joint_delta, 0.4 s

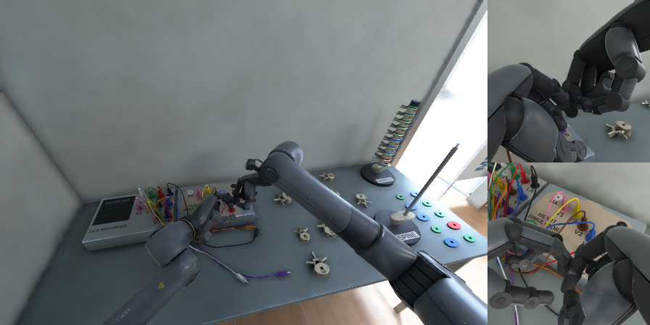R joints 43 29 -39 101 62 -81 46, 545 26 185, -47 31 -83, 85 41 -32, 0, tips 17 39 107, 24 49 108, 6 44 69, -13 41 61. L joints 0 33 -34 120 -1 -28 72, 543 52 168, 34 -68 -65, -92 -10 -38, 25, tips 17 -28 124, 26 -73 125, 6 -66 125, -13 -40 66. Torso joints 619. Base. Camera 137 2 668, 80 2 -61, 3 -100 0

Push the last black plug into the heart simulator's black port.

R499496495497503500499500t501502499i500500500m500500500r500500500 L498526506530517488502503t500500500i500495501m500499500r500500499
